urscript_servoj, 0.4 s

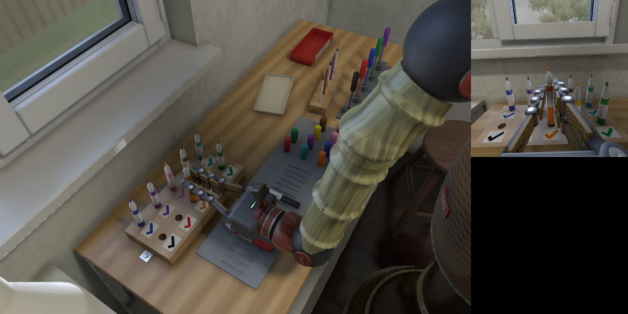R joints -18 40 84 44 -141 81 -7, 697 31 120, 94 -35 0, -35 -94 1, 14. Torso joints 352. Camera 463 476 755, 19 -63 -76, -97 -23 -6
servoj([-0.3069, 0.7048, 1.4714, 0.7764, -2.4634, 1.4223, -0.1217])
rq_move(227)
set_torso([0.352])

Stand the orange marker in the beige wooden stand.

servoj([-0.3055, 0.7937, 1.4441, 0.7238, -2.4667, 1.4318, -0.1156])
rq_move(254)
